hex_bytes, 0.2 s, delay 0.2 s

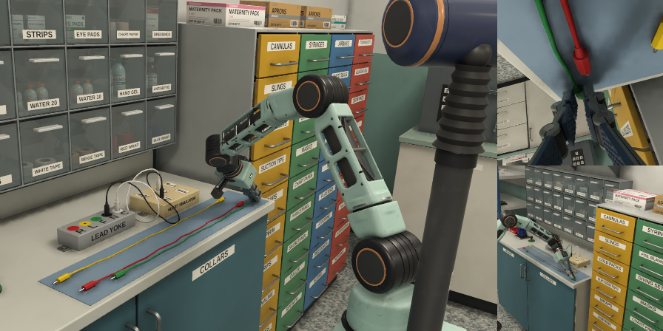R 48 523 1433, 38 65 65, -86 0 51, 11. Base. Camera 1431, 2 29 96, 100 -6 0

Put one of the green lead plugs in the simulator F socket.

6A882A6AA78A8218EFFF3800800800
